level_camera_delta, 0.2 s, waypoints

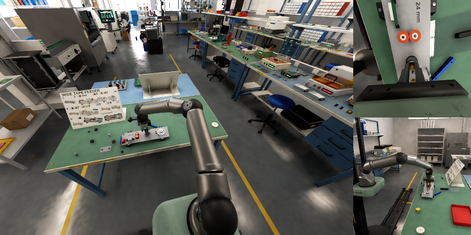R -229 707 571, -1 100 0, -22 0 98, 14. Base. Camera 1565, 0 70 72, 100 0 0

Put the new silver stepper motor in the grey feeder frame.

R500500500500500500514
